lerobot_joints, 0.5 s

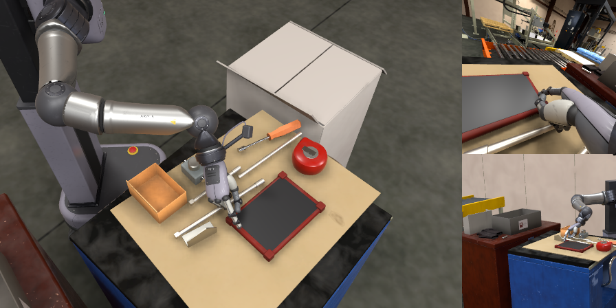R joints 120 86 55 85 -131 -71 121, 478 -587 21, 47 -9 -88, -21 -98 -2, 0, tips 27 66 79, 25 92 102, 5 34 53, -8 31 50. Torso joints 762. Camera 427 -1079 841, 4 61 -79, 100 -5 1
{"j1.pos": 119.7, "j2.pos": 85.9, "j3.pos": 54.8, "j4.pos": 85.1, "j5.pos": -131.2, "j6.pos": -70.9, "j7.pos": 120.5, "grip.pos": 0, "thumb_x.pos": 27.3, "thumb_y.pos": 65.7, "thumb_z.pos": 79.5, "index_x.pos": 24.8, "index_y.pos": 92.0, "index_z.pos": 102.0, "middle_x.pos": 4.6, "middle_y.pos": 33.7, "middle_z.pos": 53.5, "ring_x.pos": -8.1, "ring_y.pos": 31.1, "ring_z.pos": 49.5, "t1.pos": 761.8}

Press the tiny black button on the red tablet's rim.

{"j1.pos": 120.7, "j2.pos": 86.1, "j3.pos": 55.3, "j4.pos": 85.3, "j5.pos": -130.9, "j6.pos": -72.0, "j7.pos": 119.4, "grip.pos": 0, "thumb_x.pos": 27.1, "thumb_y.pos": 65.5, "thumb_z.pos": 79.4, "index_x.pos": 23.2, "index_y.pos": 92.0, "index_z.pos": 102.3, "middle_x.pos": 4.6, "middle_y.pos": 34.3, "middle_z.pos": 53.4, "ring_x.pos": -8.1, "ring_y.pos": 31.3, "ring_z.pos": 50.0, "t1.pos": 761.7}
